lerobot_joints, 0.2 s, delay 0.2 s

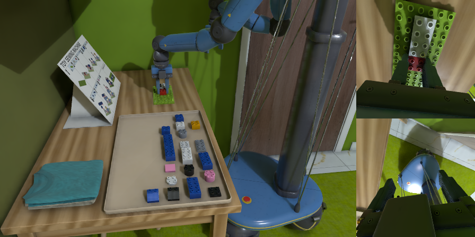R joints 12 -15 127 0 -112 27, 327 -266 157, 0 1 -100, -63 -78 0, 94. L joints -24 26 53 0 -79 132, 535 15 26, 0 0 -100, -95 -31 0, 30. Torso joints 747. Base. Camera 194 1153 574, 20 -84 -51, -98 -22 -2
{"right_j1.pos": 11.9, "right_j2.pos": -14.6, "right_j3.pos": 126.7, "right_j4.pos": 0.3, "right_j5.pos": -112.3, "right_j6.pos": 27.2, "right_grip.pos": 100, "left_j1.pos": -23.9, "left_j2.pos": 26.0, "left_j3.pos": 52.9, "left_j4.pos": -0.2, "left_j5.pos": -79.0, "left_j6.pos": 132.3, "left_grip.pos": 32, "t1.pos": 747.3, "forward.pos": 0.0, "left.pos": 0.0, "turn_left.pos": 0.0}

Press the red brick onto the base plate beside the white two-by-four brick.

{"right_j1.pos": 11.9, "right_j2.pos": -14.7, "right_j3.pos": 126.7, "right_j4.pos": 0.3, "right_j5.pos": -112.3, "right_j6.pos": 27.2, "right_grip.pos": 100, "left_j1.pos": -23.9, "left_j2.pos": 26.1, "left_j3.pos": 52.5, "left_j4.pos": -0.1, "left_j5.pos": -78.8, "left_j6.pos": 132.3, "left_grip.pos": 44, "t1.pos": 747.5, "forward.pos": -0.2, "left.pos": 0.0, "turn_left.pos": 0.0}
